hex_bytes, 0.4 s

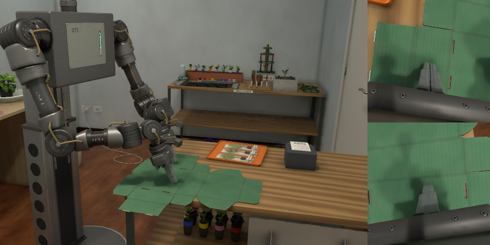R -29 572 1219, 41 91 -7, -15 -1 -99, 0. L -32 572 1418, 41 89 -18, -38 -2 -93, 0. Base. Camera 1350, 0 28 96, 100 -2 0

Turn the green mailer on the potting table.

8407B681D800800800FF381179D80A80180B7F9F457FD800803
